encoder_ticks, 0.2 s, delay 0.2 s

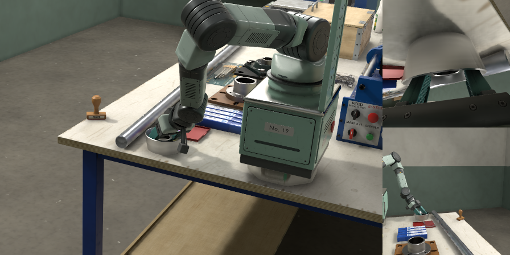R joints -69 73 -32 134 41 -23 59, 357 32 794, 56 -45 -70, 63 78 0, 58. Camera -327 1616 1543, 33 -86 -38, -92 -38 7
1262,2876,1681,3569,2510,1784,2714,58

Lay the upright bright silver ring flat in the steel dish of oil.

1264,2875,1683,3572,2509,1781,2715,73
